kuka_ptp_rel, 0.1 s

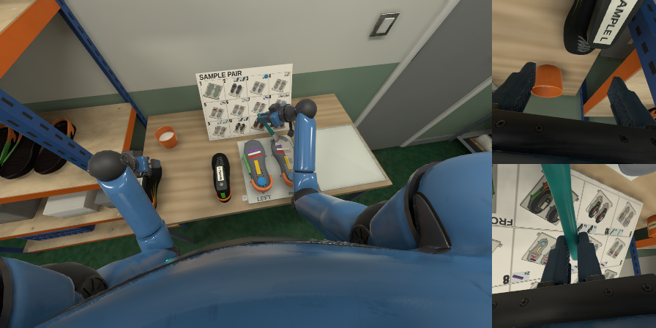R joints 11 20 103 38 -87 -45, 646 -184 126, 57 52 -64, -69 72 -3, 15. L joints 13 5 139 0 -112 -14, 473 309 144, 51 12 -85, -3 99 13, 94. Torso joints 643. Base. Head -10 60. Camera 96 -11 702, 49 -9 -87, -18 -98 0

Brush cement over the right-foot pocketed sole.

R: PTP_REL {A1 -0.07, A2 0.00, A3 0.00, A4 -0.04, A5 0.03, A6 0.05}
R: GRIP(0.3)
